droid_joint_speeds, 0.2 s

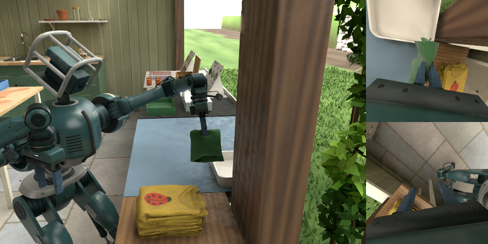R joints 120 75 -85 125 -63 112 -34, 306 -306 1003, 0 0 -100, -100 0 0, 60. L joints 116 54 -95 93 104 -87 71, 518 260 1014, 27 -17 -95, 48 -83 29, 10. Torso joints 263. Base. Camera 1005 -768 1454, -47 82 -33, 87 49 -1

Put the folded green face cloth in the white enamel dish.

[0.00, 0.00, 0.00, 0.00, 0.00, 0.00, 0.00, 0.45, -0.11, -0.09, 0.04, -0.46, -0.02, 0.03, -0.33, 0.95, 0.000, 0.000, 0.000, 0.00]
